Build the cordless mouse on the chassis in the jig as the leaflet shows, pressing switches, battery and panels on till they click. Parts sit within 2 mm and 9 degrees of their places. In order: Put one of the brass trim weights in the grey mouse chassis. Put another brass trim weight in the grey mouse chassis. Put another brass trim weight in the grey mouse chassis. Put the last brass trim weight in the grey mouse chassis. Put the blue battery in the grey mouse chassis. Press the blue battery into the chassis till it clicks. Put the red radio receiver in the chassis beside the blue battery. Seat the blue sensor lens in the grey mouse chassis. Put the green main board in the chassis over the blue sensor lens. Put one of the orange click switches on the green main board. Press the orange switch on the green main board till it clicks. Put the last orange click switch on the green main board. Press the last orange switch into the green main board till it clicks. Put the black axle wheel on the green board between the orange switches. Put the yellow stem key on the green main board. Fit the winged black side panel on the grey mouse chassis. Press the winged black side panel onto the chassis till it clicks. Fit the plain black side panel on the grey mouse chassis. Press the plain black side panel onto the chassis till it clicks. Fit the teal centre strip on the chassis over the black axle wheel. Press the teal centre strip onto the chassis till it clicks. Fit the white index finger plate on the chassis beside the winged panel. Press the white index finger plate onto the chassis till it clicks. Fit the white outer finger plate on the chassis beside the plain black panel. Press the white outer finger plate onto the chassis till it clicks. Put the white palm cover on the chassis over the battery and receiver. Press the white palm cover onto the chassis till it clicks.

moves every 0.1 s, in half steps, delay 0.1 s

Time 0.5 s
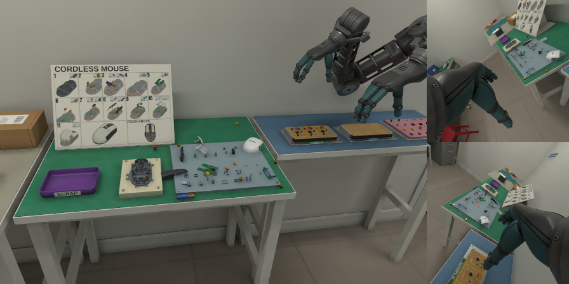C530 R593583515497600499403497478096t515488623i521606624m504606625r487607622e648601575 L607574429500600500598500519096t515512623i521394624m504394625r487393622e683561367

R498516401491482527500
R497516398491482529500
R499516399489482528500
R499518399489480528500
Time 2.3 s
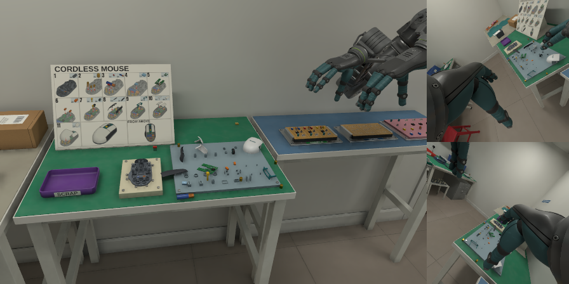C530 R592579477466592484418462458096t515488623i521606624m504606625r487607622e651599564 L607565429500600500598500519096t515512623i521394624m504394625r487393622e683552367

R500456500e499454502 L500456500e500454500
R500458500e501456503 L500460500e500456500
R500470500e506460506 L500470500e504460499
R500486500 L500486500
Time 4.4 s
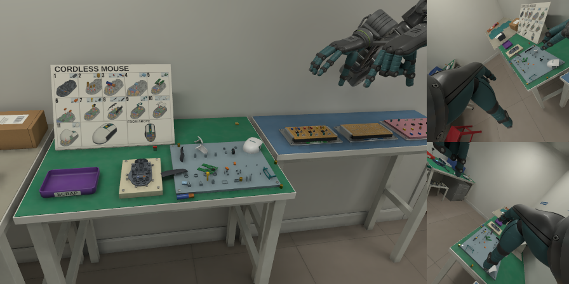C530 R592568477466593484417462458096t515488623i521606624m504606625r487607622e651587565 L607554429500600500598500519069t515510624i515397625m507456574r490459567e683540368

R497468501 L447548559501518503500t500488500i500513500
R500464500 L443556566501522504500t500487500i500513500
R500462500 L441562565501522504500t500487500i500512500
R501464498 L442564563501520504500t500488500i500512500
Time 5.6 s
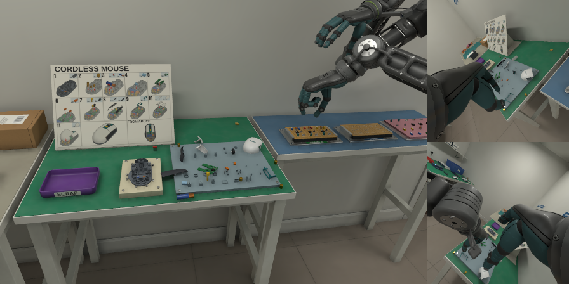C530 R591548477466592484418462458096t515488623i521606624m504606625r487607622e641578556 L576590462495600501599505485012t515473624i515435625m507456574r490459566e664556394

R500462500e471464505 L461592538501514503500t499506502i498489503m500500502r500500501
R500466500e472464510 L464594535499514504500
R500474500e482474505 L467596529499514504500
R500486500 L476600524501512503500t500505502
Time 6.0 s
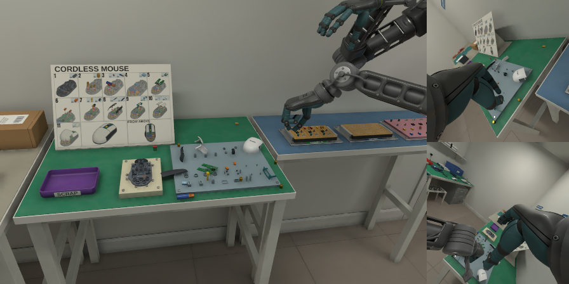C530 R591540477466592483417462459096t515488623i521606624m504606625r487607622e636571556 L566611471494600502596506473003t515466623i516440624m506456574r490459566e661562404

R500494500 L479604519
R500498500 L483594513499502502500
L489574509499502502500e498514539
L495546503
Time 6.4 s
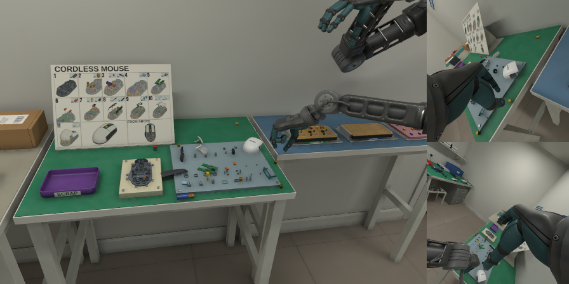C530 R591538477466592483417462458096t515488623i521606624m504606625r487607622e635570556 L562631476493600502595507468010t515471625i515436625m507456575r490459566e661567416

L499522497
hold
hold
hold
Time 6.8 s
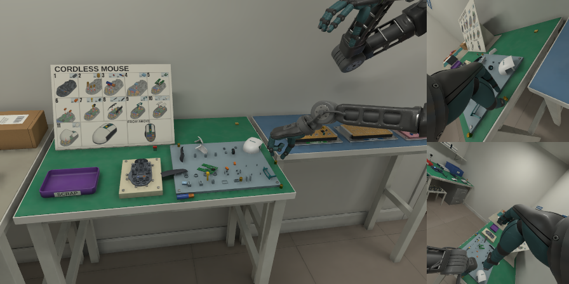C530 R591538477466592483417462459096t515488623i521606624m504606625r487607622e635570556 L561637476493600502594508467010t515471625i515436625m507456575r490459566e661568419

L500486500
L501472496500494500500
L500454473500474500500
L499450443501450498500
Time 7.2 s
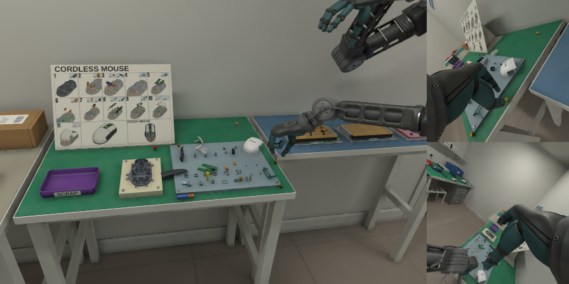C530 R591538477466592483417462458096t515488623i521606624m504606625r487607622e635570556 L561634475492600502595508470010t515471625i515436625m507456575r490459566e661567417

L498464407500438500500
L497490386500436500500e517504461
L494520376500436500500e515508473
L492538388500438500500e510510495
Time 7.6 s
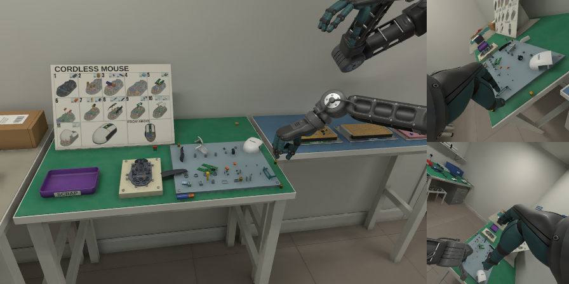C530 R591538477466592483417462458096t515488623i521606624m504606625r487607622e635570556 L561628456493600500599507512010t515471625i515436625m507456575r490459566e663568409

L493548422500448500500
L496544461499462502500
L498530487499478502500
hold
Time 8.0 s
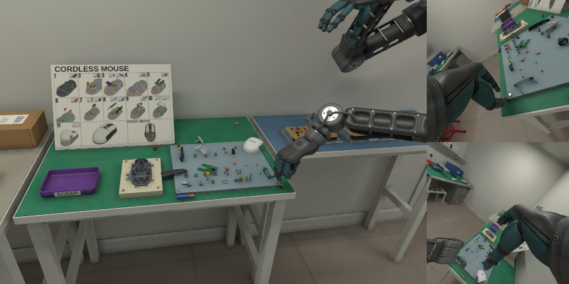C530 R591538477466592483417462459096t515488623i521606624m504606625r487607622e635570556 L560636442493600498591507542010t515471625i515436625m507456575r490459566e664570411

hold
hold
hold
hold
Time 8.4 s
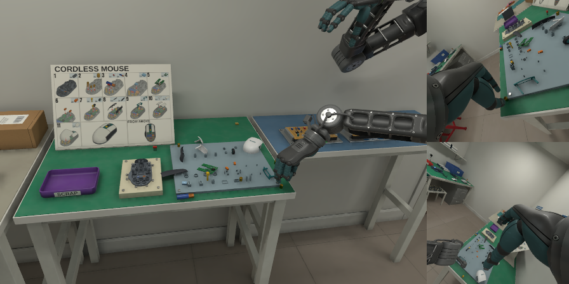C530 R591538477466592483417462459096t515488623i521606624m504606625r487607622e635570556 L560638442493600497589508545010t515471625i515436625m507456575r490459566e664571412

L498510506499500497500
L497522510
L497530510
L497528503
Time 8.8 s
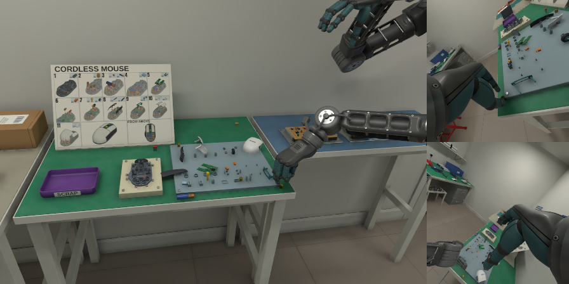C530 R591538477466592483417462459096t515488623i521606624m504606625r487607622e635570556 L560641443494600497589507545010t515471625i515436625m507456575r490459566e664571415

L499518497
R500500500
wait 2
Lt500493499i501504500
hold
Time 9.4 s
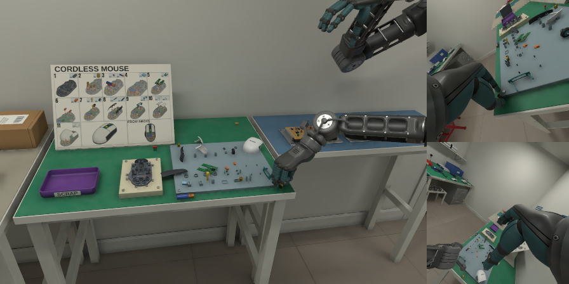C530 R591538477466592483417462459096t515488623i521606624m504606625r487607622e635570556 L559644443494600497589507545010t515471625i515436625m507456575r490459566e663572417

Lt500494500i501504500
Lt500496500i500504500
Lt500497500i500504500
Lt500496500i500505500
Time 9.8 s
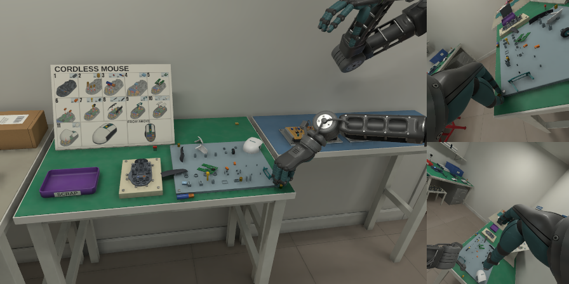C530 R591538477466592483417462459096t515488623i521606624m504606625r487607622e635570556 L559644443494600497589507545001t515464624i516440625m507456575r490459566e663572417

Lt500501500i501505500
Lt500497499i500504499m500500499
Lt501496498i501504498m500500497r500500497
Lt501492498i501505498
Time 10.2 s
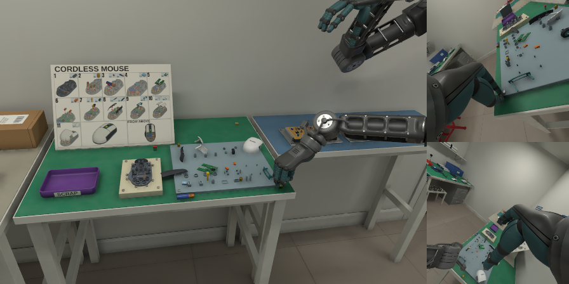C530 R591538477466592483417462459096t515488623i521606624m504606625r487607622e635570556 L559643443494600497589507545000t515464625i516442626m506456575r490459566e663572417

Lm500500497r500500497
Lt500494499m500500497r500500497
Lm500500497
hold
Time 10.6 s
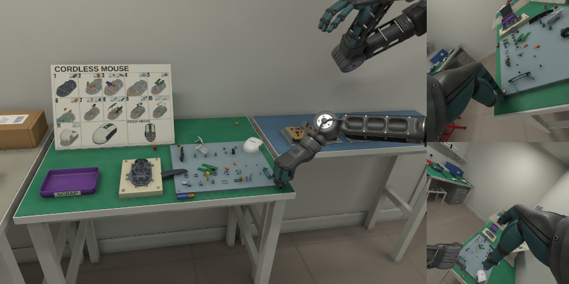C530 R591538477466592483417462459096t515488623i521606624m504606625r487607622e635570556 L560644443494600497589507545000t515463624i516442626m507456571r490459562e663572417

hold
L501484503
L501464503
L501436503
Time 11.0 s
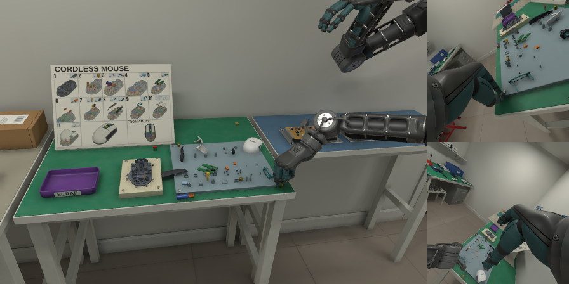C530 R591538477466592483417462459096t515488623i521606624m504606625r487607622e635570556 L560642443494600497589507545000t515462624i516443626m507456569r490459561e664572417

L504420499i500503499m500500499e498480461
L504426501
L504448499t500498501i500502501m500501505r500501505
L504476501
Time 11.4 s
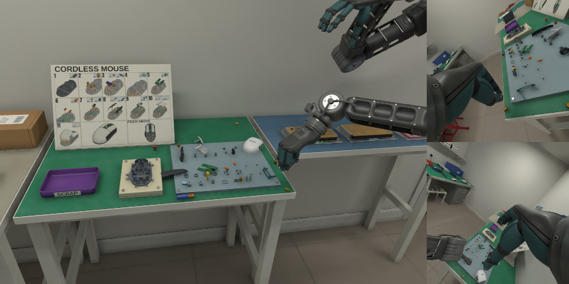C530 R591538477466592483417462459096t515488623i521606624m504606625r487607622e635570556 L560627443494600497589507545000t515459624i516446625m507456568r490459561e663568410

Li500503500
Lt500495498i501506498m500500501r500499501
L500500500t500494498i501506498m500500498r500499498
L501500503500504500500
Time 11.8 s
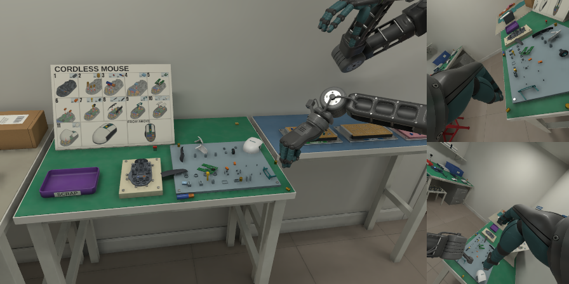C530 R591538477466592483417462459096t515488623i521606624m504606625r487607622e635570556 L561625443494600497589507545000t515459625i516448626m507457574r490460566e663568409

L501498515500520500500t500499499i500501499r500500499
L501500536500538500500t500507500i499493500m500500501r500501501
L503502575501556498500t501512500i499489500m500500503r500500502
L507510609501566498500i499489500r500500502
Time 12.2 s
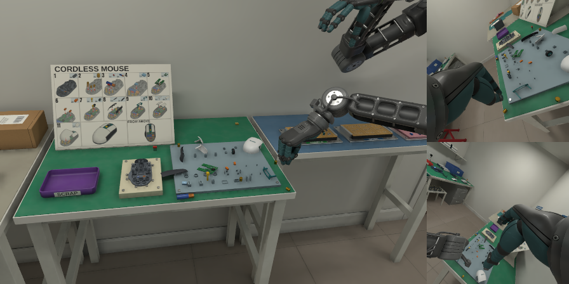C530 R591538477466592483417462459096t515488623i521606624m504606625r487607622e635570556 L561625447493600497594507533000t515460624i516446625m507457572r490460564e664568408

L505526628502572501500t500507500i499493500e485498535
L504548619502568501500
L500558578499556502500
L499556542499540502500
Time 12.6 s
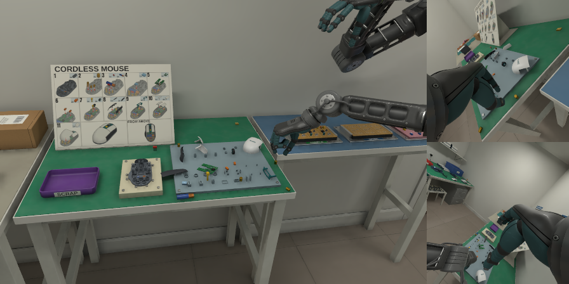C530 R591538477466592483417462459096t515488623i521606624m504606625r487607622e635570556 L562630470493600501599507487009t515470625i515436625m507457575r490460566e662568414

L499536510502522501500
L499514502
hold
hold
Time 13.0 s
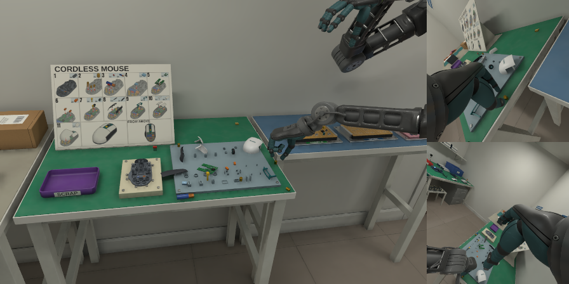C530 R591538477466592483417462459096t515488623i521606624m504606625r487607622e635570556 L561638475493600503594508468009t515470624i515436625m507457575r490460566e661569419

L500502500
L501510504
L501520511498498499500
L501528511
L500528506
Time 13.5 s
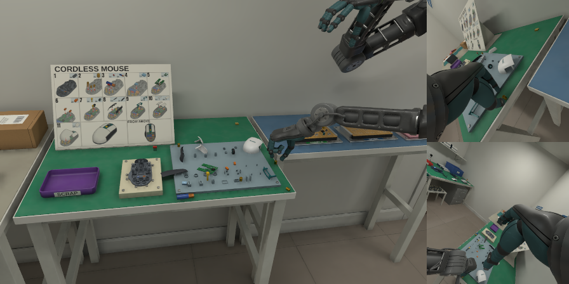C530 R591538477466592483417462459096t515488623i521606624m504606625r487607622e635570556 L561640476493600502595507469009t515470624i515436625m507457575r490460566e661569420

L501518498
L500506500
hold
hold
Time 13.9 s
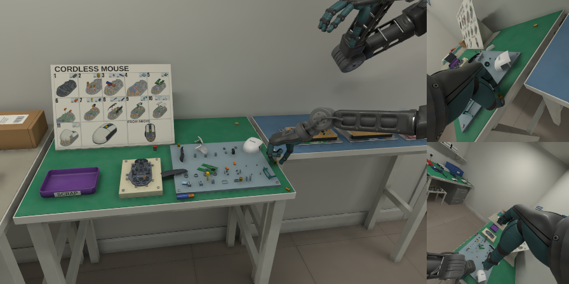C530 R591538477466592483417462459096t515488623i521606624m504606625r487607622e635570556 L561644477493600502595507469009t515470624i515436625m507457575r490460566e661570423

hold
Lt500494500i500505500
hold
Lt500494500i501505500
Lt500495500i501506500
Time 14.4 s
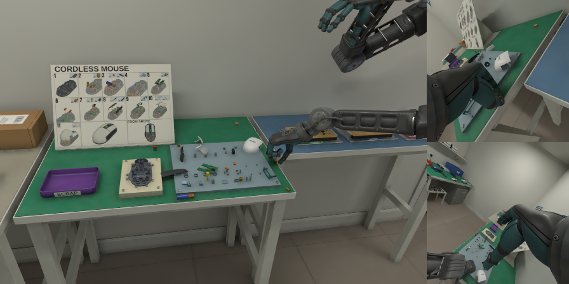C530 R591538477466592483417462459096t515488623i521606624m504606625r487607622e635570556 L561643477493600502595507469004t515467625i515439626m507457575r490460566e661570423

Lt500495500i501505500
Lt500499500
Lt500496498i500504498m500500499r500500499
Li500504498m500500497r500500497
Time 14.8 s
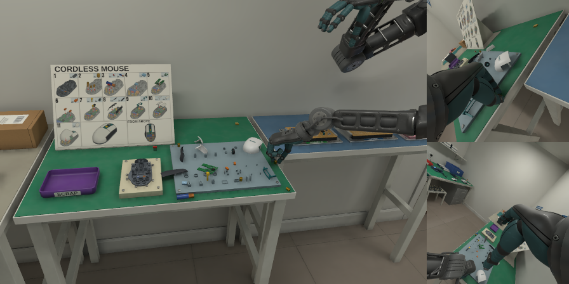C530 R591538477466592483417462459096t515488623i521606624m504606625r487607622e635570556 L561643477493600502595507469000t515464625i516442626m507457575r490460566e661570423

Lt501492498i501506498
Lm500500497r500500497
Lt501493499m500500497r500500497
hold
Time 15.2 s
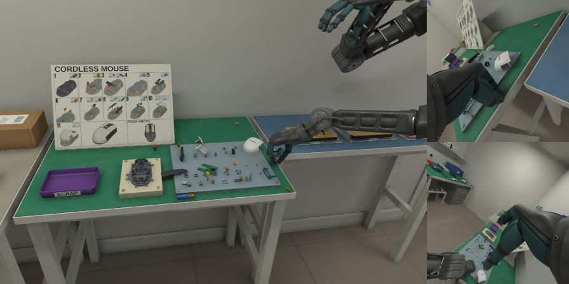C530 R591538477466592483417462459096t515488623i521606624m504606625r487607622e635570556 L561644477493600502595507469000t515463625i516443626m507457572r490460563e661570423

hold
L501484498
L503464499m500500499r500499500
L503436497
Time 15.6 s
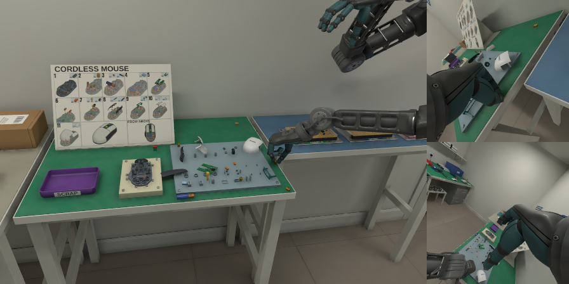C530 R591538477466592483417462458096t515488623i521606624m504606625r487607622e635570556 L562643477493600502595507469000t515463625i516443626m507457570r490460561e661570422

L505420497e495476456
L504426499
L503446499
L502474501
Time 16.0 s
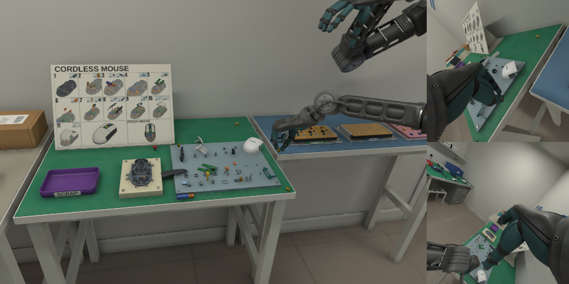C530 R591538477466592483417462459096t515488623i521606624m504606625r487607622e635570556 L562630476493600502595508469000t515463625i516443626m507457569r490459561e660566415

hold
hold
hold
L500500500 B502500500
B508500500
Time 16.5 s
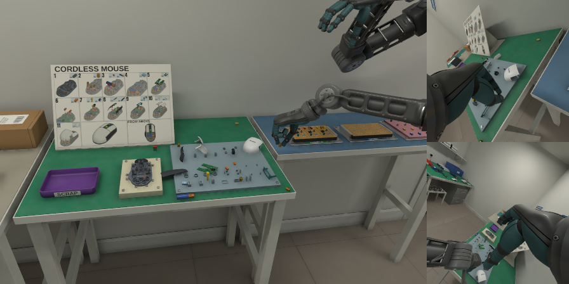C530 R591538477466592483417462459096t515488623i521606624m504606625r487607622e635570556 L562625476493600502595507469000t515463625i516443626m507457569r490459561e660565414

B517500500
B526499500
B535499500
B544500500
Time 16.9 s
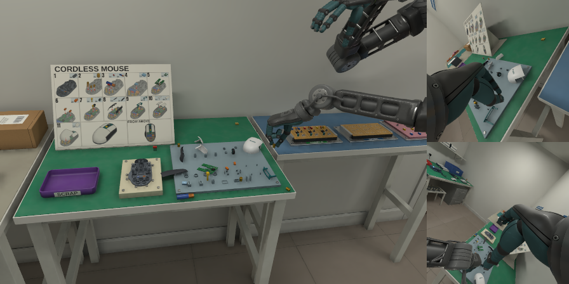C530 R584538476466592483417462459096t515488623i521606624m504606625r487607622e630570555 L555625475493600502595507469000t515463625i516443626m507457569r490459561e655565413

B551500499
B558499499
B563498499
B568499500
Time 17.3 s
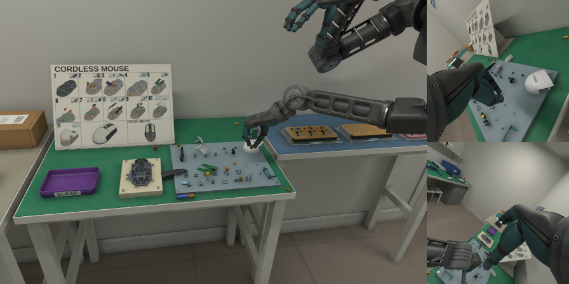C530 R563538472466592483417462459096t515488623i521606624m504606625r487607622e610570551 L534625471493600502595507469000t515463625i516443626m507457569r490459561e635565409

B572499500
B575499500
B576499499
B575499499
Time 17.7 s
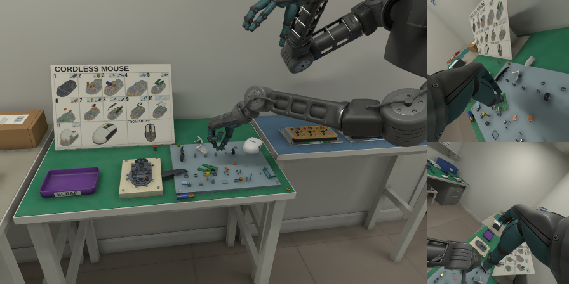C530 R534538467466592483417462459096t515488623i521606624m504606625r487607622e582570546 L505625466493600502595507469000t515463625i516443626m507457569r490459561e607565404

B574499499
B572499500
B569499500
B565499500
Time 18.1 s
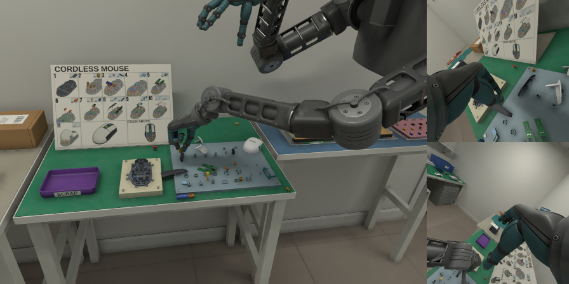C530 R505538461466592483417462459096t515488623i521606624m504606625r487607622e553570541 L476625461493600502595507469000t515463625i516443626m507457569r490459561e577565398

B559500499
B552500499
B545499500
B537499500
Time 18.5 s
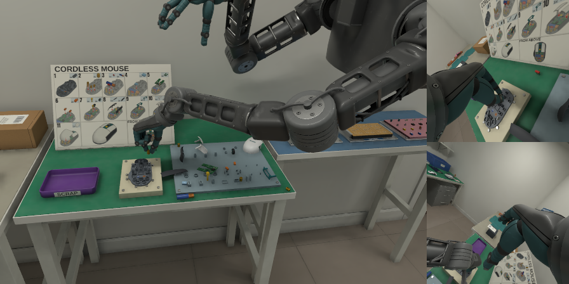C530 R482538457466592483417462459096t515488623i521606624m504606625r487607622e529570536 L453625456493600502595507468000t515463625i516443626m507457569r490459561e553565394

B529500500
B520500500
B510500500
hold
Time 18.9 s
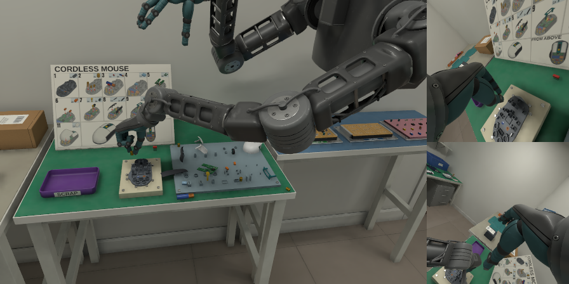C530 R471538455466592483417462459096t515488623i521606624m504606625r487607622e516570534 L442625454493600502595507468000t515463625i516443626m507457569r490459561e540565392

hold
hold
hold
hold
